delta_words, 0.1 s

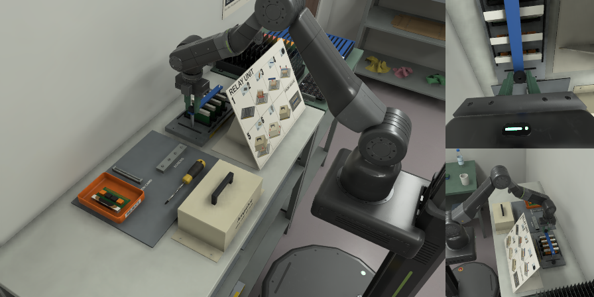R -63 828 1109, 0 100 0, 86 -1 -52, 27. Base. Camera 934, 4 68 74, 100 -5 0

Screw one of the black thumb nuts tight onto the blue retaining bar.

R right 0 cw 12 close 27 B500500500
